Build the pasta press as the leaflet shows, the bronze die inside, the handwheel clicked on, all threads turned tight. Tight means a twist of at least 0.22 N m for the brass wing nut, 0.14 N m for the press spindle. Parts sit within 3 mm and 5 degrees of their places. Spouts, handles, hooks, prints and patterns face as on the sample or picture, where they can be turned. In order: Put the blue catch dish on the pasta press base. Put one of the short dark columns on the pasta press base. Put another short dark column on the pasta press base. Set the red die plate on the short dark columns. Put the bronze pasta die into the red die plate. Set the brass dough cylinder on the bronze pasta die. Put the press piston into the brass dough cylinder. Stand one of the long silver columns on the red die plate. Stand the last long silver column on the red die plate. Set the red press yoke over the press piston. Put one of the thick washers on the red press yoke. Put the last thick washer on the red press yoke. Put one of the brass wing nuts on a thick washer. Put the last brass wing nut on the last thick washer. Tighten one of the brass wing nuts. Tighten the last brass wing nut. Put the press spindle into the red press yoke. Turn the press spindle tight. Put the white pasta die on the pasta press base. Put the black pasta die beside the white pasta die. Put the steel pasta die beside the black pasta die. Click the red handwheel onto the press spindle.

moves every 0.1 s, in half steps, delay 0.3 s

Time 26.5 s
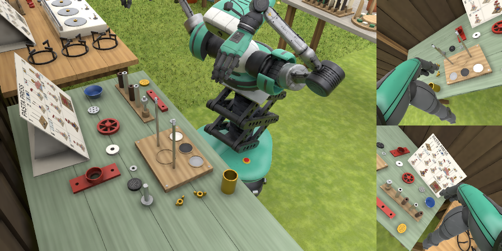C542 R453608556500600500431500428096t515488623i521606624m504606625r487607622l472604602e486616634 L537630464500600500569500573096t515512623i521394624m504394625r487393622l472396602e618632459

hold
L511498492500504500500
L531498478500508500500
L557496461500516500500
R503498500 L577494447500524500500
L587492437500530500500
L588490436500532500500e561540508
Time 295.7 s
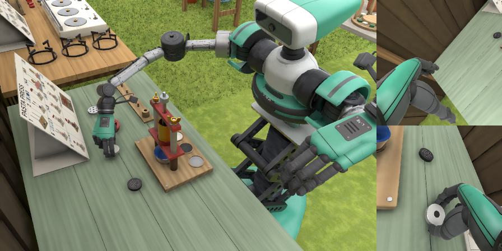C542 R434705443500600497502497400043t515516625i524575625m506575625r490540564l479539558e489640525 L562603335501600500597500525096t515512623i521394624m504394625r487393622l472396602e624627349

R501488501l500500498
R501470504500498500500r499500497l500500498
R511454520500492500500
R526450547500484500500r500501497l500501498
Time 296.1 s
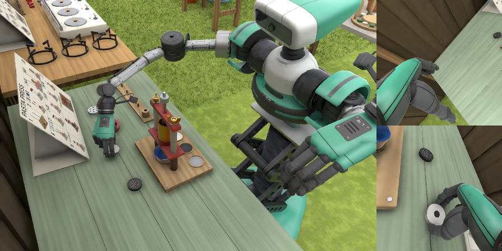C542 R434705443500600497502497400043t515517624i524574626m506574625r491540561l479540555e489640525 L562603335501600500597500525096t515512623i521394624m504394625r487393622l472396602e624627349

R545456571500476500500e514476574
R556462580500470500500
R564470577501464499500r499501499l500501499
R572474570501462499500
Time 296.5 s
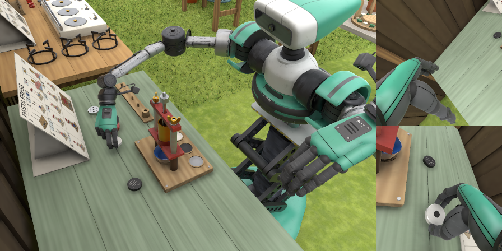C542 R437697449500600497509497400043t515516624i524574626m506574625r490541558l479540553e489637530 L562603335501600500597500525096t515512623i521394624m504394625r487393622l472396602e624627349

R576476560500462497500
R582478552500462497500r500502499
R586480545501462499500e526490550
R592480539501462499500e525490543
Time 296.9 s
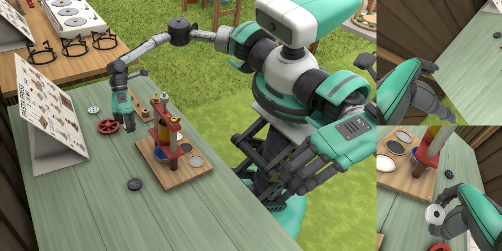C542 R451691464500600497533498406043t515516624i524574626m506574625r490542556l478542551e494634546 L562603335501600500597500525096t515512623i521394624m504394625r487393622l472396602e625626349

R597482531501464499500e527494541
R602482523499464499500e528496540
R603490508500470497500
R598498485500476497500
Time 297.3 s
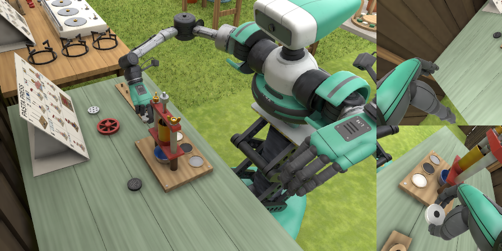C542 R468687472500600498556498417043t515516624i524574626m506574625r490543556l478542551e500633556 L562603335501600500597499525096t515512623i521394624m504394625r487393622l472396602e624627349

R581518460501486499500
R553542440
R529552435
R516548448
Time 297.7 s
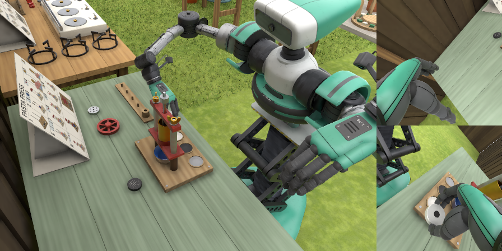C542 R488686472501600497571498429043t515516624i524574626m506574625r490543556l478542551e504633562 L562603335501600500597500525096t515512623i521394624m504394625r487393622l472396602e624627349

R509532469
R504514487
hold
hold
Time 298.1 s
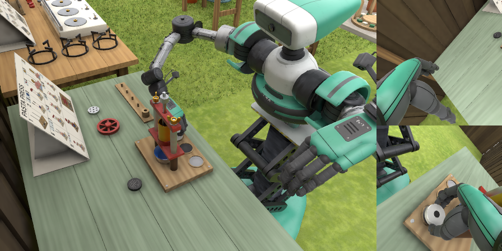C542 R494695461501600499571498430043t515516624i524574626m506574625r490543556l478542551e498635555 L561603335501600500597499525096t515512623i521394624m504394625r487393622l472396602e624627349

hold
R500502500500498497500
R500506500501498496500
R500506500
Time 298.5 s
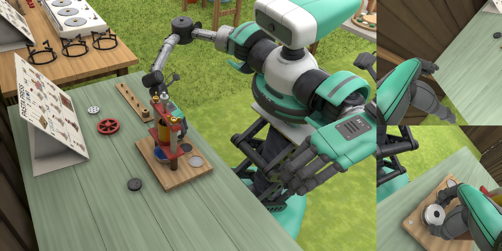C542 R494696460501600498571498430043t515516624i524574626m506574625r490543556l478542551e498636553 L562603335501600500597500525096t515512623i521394624m504394625r487393622l472396602e624627349

R500506500
R500506500
R500506500
R500506500
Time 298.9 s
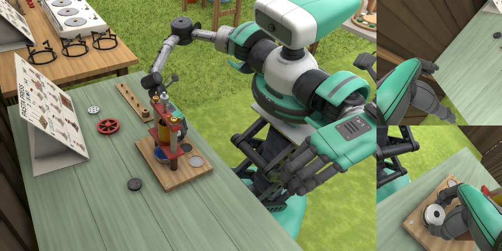C542 R494697460503600499572497431043t515516624i524574626m506574625r490543556l478542551e497636552 L562603335501600500597500525096t515512623i521394624m504394625r487393622l472396602e624627349

R500504500500502500500t501512499i500494499m500495499
Rt500504500i500498500m500498500
R501500501500504500500t500499500i500501500m500501500
Rt500499500i500502500m500501500
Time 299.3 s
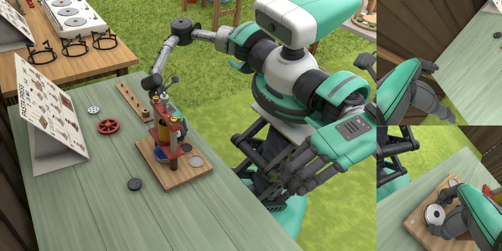C542 R494699460503600499572497431043t515516624i524574626m506574625r490543556l478542551e497637552 L562603335501600500597500525096t515512623i521394624m504394625r487393622l472396602e624627349

Rt500498500i500502500m500502500
Rt500498500i500502500m500502500
Rt500495500i499506500m500506500r500499501l500499501
Rt500497500m500506500r500499502l500498504
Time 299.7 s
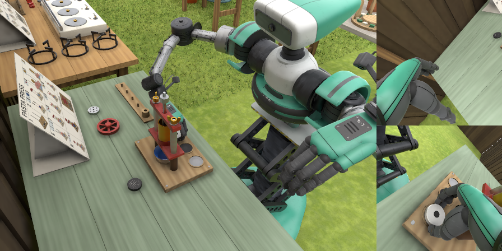C542 R494699460503600499570497429046t515514625i524576626m506576626r490543556l478542551e497637553 L562603335501600500597500525096t515512623i521394624m504394625r487393622l472396602e624627349

Rr500498506l500499503
Rr500499504l501499505
R500486500r500499507l501499504e500488500
R501462499500502500500t500501500r500499505l501499504
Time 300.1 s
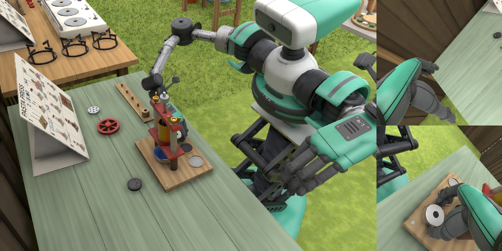C542 R494699460503600499570497429056t515511625i523581626m507581626r490542557l478540553e497637553 L562603335501600500597500525096t515512623i521394624m504394625r487393622l472396602e624627349

R507432496t500497500i500504500m500504500l500500502
R518408490500504500500l500500502
R528396480500504500500r500500501
R540396472500506500500
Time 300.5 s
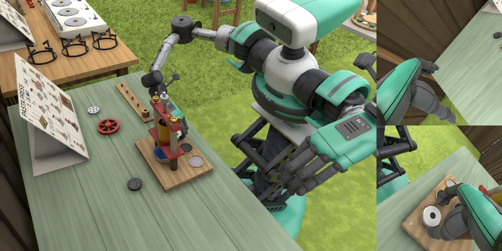C542 R494694459503600499570497428056t515511625i523582626m507582626r490540565l479539558e498635553 L562603335500600500597500525096t515512623i521394624m504394625r487393622l472396602e624626349

R550402465500506500500e492466483
R558406459500506500500e489462474
R563412452500506500500e486460466
R566416447500508500500
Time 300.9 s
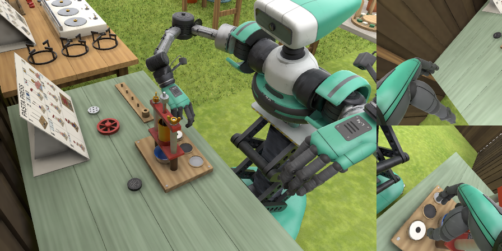C542 R501674455503600498567497426063t515508625i523586626m507586626r490540566l478539560e498630553 L562603335501600500597500525096t515512623i521394624m504394625r487393622l472396602e625626349

R566420441500508500500
R563422435500508500500
R557426430500508500500e491448428
R550426425500508500500e495444421
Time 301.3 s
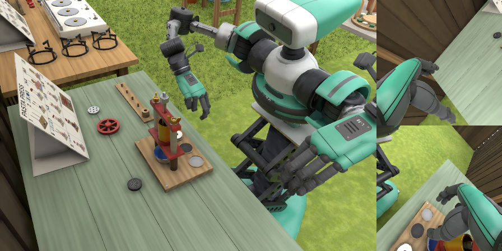C542 R513656445502600499564498423063t515508625i523586626m507586626r490540566l478539560e495622546 L562603335501600500597500525096t515512623i521394624m504394625r487393622l472396602e624626349

R536426420497508500500e501446415
R518432412499508499500e505454411
R488436408499508501500
R460448411499506501500
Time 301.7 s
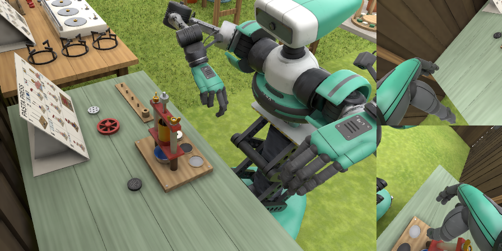C542 R524641431502600499560498420063t515508625i523586626m507586626r490540566l478539560e492612531 L562603335500600500597500525096t515512623i521394624m504394625r487393622l472396602e625626349

R433462417497506500500
R413478429499506499500e509496432
R400494444499506501500
R391508458500506503500
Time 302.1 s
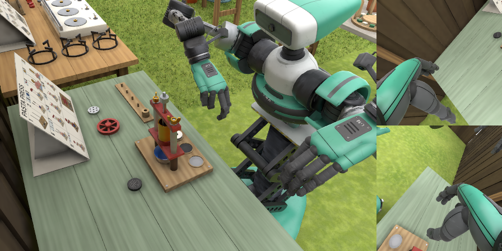C542 R520629413502600499556498417063t515508625i523586626m507586626r490540566l478539560e494604513 L562603335501600500597500525096t515512623i521394624m504394625r487393622l472396602e624627349

R387524471
R387532479499504501500
R388542489e500524466
R393550496
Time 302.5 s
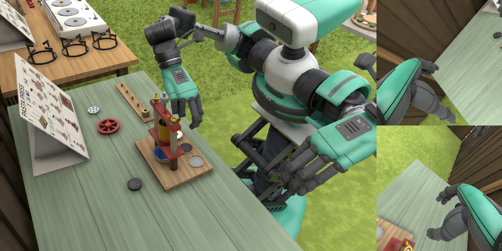C542 R500628402502600499552498415063t515508625i523586626m507586626r490540566l478539560e495605501 L562603335500600500597500525096t515512623i521394624m504394625r487393622l472396602e625626349

R400560501
R408570503
R419582506
R431592509
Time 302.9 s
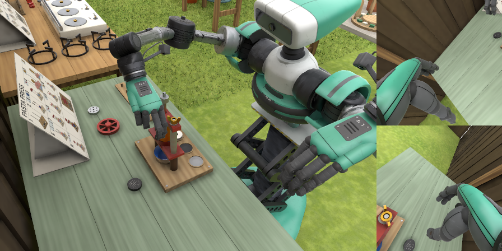C542 R478637400502600498551497414063t515508625i523586626m507586626r490540566l478539560e495611493 L562603335501600500597500525096t515512623i521394624m504394625r487393622l472396602e625626349

R445602509
R459608510
R473612510e493546501
R487614510e489546514
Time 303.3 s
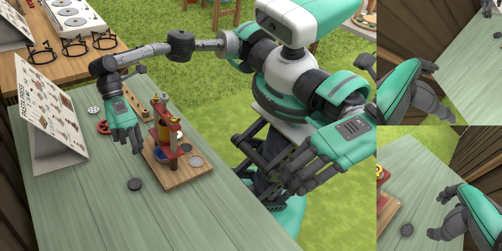C542 R462655401502600498551497414063t515508625i523586626m507586626r490540566l478539560e496620486 L562603335501600500597500525096t515512623i521394624m504394625r487393622l472396602e625626349

R500612508
R507608507
R513592504
R514578503
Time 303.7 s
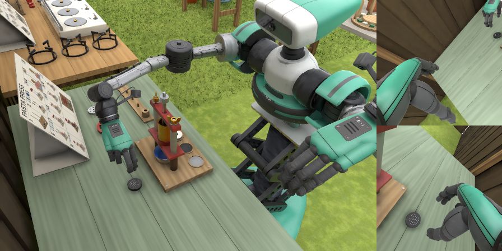C542 R457678403501600498551498414063t515508625i523586626m507586626r490540566l478539560e495630485 L562603335501600500597500525096t515512623i521394624m504394625r487393622l472396602e624626349

R513554502
R507526501
hold
hold
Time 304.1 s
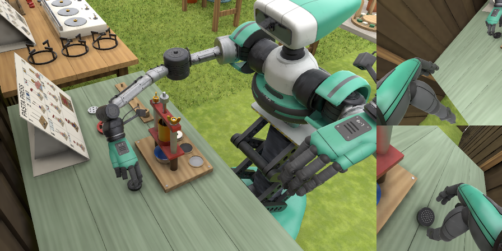C542 R460696404501600498551498414063t515508625i523586626m507586626r490540566l478539560e494639489 L562603335501600500597500525096t515512623i521394624m504394625r487393622l472396602e624626349

hold
hold
R501506501500512500500i500502500
R501514501500524500500t501504500i500499500m500497500r500500499l501500499e487494532
R503522503501528499500t500501500i500499500r499500500l501500500e487496535
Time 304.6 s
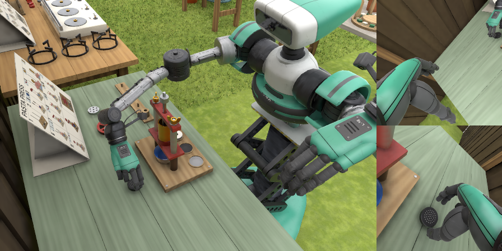C542 R460698404501600498551498414063t515508625i523586626m507586626r490540566l478539560e493641490 L562603335501600500597500525096t515512623i521394624m504394625r487393622l472396602e624626349

R503524500500524500500t500503500i500497500m500495500r500500501
R503530500500514500500t500503500i500497500m500495500r500500501
R500526500i500497500m500495500
R500518500t500503500i500496500m500494500
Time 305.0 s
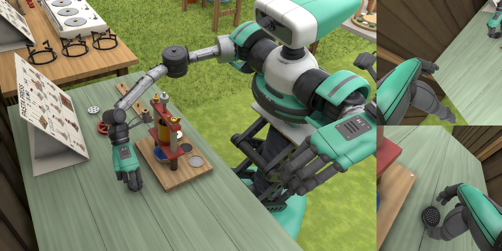C542 R461701404501600499538498407060t515510625i523585626m507584626r490540566l479539560e492640495 L562603335500600500597500525096t515512623i521394624m504394625r487393622l472396602e624626349

Rt500504500i500496500m500494500
Ri500496500m500494500
Rt500504500i500495500m500494500
Rt500499500i500495500m500499500
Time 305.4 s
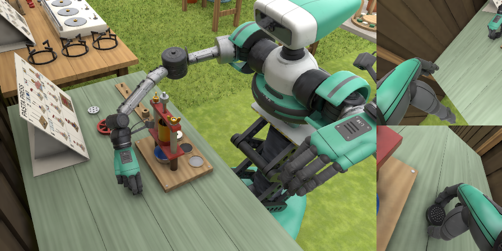C542 R461705404501600498534498406052t515512625i523581626m507577626r490540567l479539560e491643496 L562603335501600500597500525096t515512623i521394624m504394625r487393622l472396602e624627349

Ri500494499m500500499
Ri500494499
Ri501494500
Rt500504500i500499500m500498500r500500499
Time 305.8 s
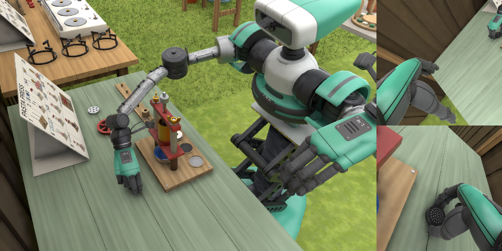C542 R461705404501600498534498406047t515513625i523576626m507574626r490540567l479539560e491643496 L562603335501600500597500525096t515512623i521394624m504394625r487393622l472396602e624627349

Rt501510499i500498500m500496499r500500498l500500498
Rt501516498i499496499m500494499r500500497l500500497
Rt501516498i499494499m500493498r500500497l501500497
Rt501516498i499491498m499491498r500500497l501500497
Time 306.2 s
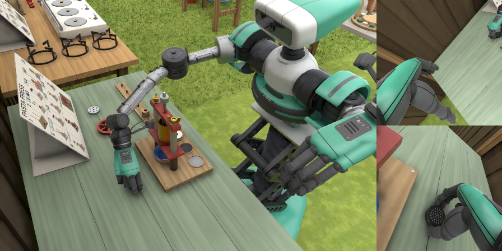C542 R461705404501600498534498406046t515512625i524572626m506573625r490540566l479539560e491643496 L562603335501600500597500525096t515512623i521394624m504394625r487393622l472396602e624627349

R500486500r500500497
R499464501500502500500r500500497l500500498
R494434503500508500500m500492498r500500497l500500498
R489412508500514500500
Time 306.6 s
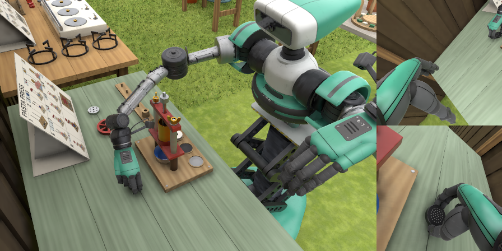C542 R461705404501600498534498406043t515514625i524572625m506572625r490540562l479539556e491643496 L562603335501600500597500525096t515512623i521394624m504394625r487393622l472396602e624627349

R476402518500522500500r500501497l500501498e490444535
R459404532500530500500e490442541
R443418545500534500500e493452544
R432436556500536500500t500517498r500501499l500501499e495466547
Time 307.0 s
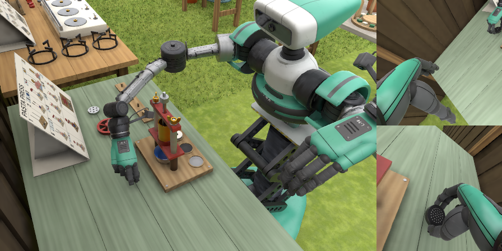C542 R459692405501600498528498404043t516514625i524572625m506572625r490540559l479539554e490638499 L562603335501600500597500525096t515512623i521394624m504394625r487393622l472396602e624627349

R427454566500538500500e497474551
R426472573500540500500e497478551
R431484576500538500500r499501499l500501499
R436492577500538500500
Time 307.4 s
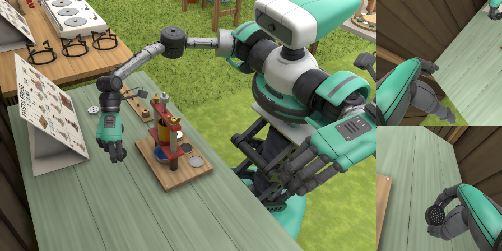C542 R447676414500600498504498400043t515514625i524572625m506572625r490541557l478541552e488628508 L562603335500600500597500525096t515512623i521394624m504394625r487393622l472396602e624627349

R447500580500540500500
R454504582501540501500
R467508586501538501500
R477510587500538500500e515486572
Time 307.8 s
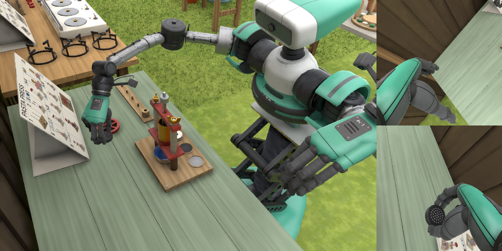C542 R434674430500600498477498403043t515514625i524572625m506572625r490542556l478542551e488625519 L562603335501600500597500525096t515512623i521394624m504394625r487393622l472396602e624627349

R489512589500540500500
R503510589501540499500
R516510588501540499500
R528510585500540500500
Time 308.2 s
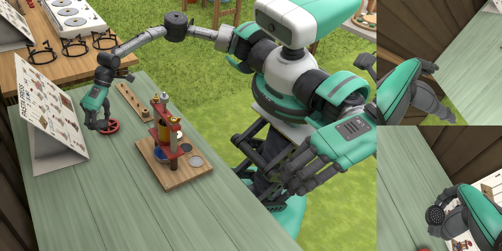C542 R427676447499600498451498413043t515514625i524572625m506572625r490542556l478542551e490623533 L562603335501600500597500525096t515512623i521394624m504394625r487393622l472396602e624627349

R538512581500540500500
R545512577501540499500
R553512571501540499500
R562514566501540499500
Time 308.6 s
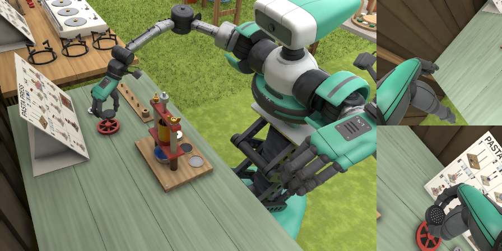C542 R431678465499600498429498430043t515514625i524572625m506572625r490542556l478542551e496622549 L562603335501600500597500525096t515512623i521394624m504394625r487393622l472396602e624627349

R569514559501540499500
R576514552501538499500
R585516540501538499500
R592518528501540499500
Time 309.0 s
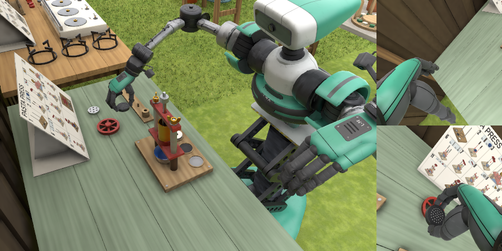C542 R443681479499600498412498452043t515514625i524572625m506572625r490542556l478542551e505626564 L562603335501600500597500525096t515512623i521394624m504394625r487393622l472396602e624627349

R599520509501540499500
R600520491501540499500e485490487
R601522471503538497500e455470457
R598520451503538497500
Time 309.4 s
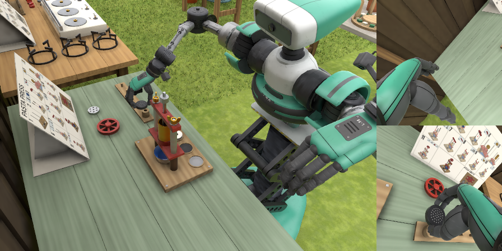C542 R460684486498600498403498478043t515514625i524572625m506572625r490542556l478542551e514632572 L562603335501600500597500525096t515512623i521394624m504394625r487393622l472396602e624627349

R592522437503536497500
R585522424501534499500
R580522416501528499500e422464344
R573520409501522499500e441478334
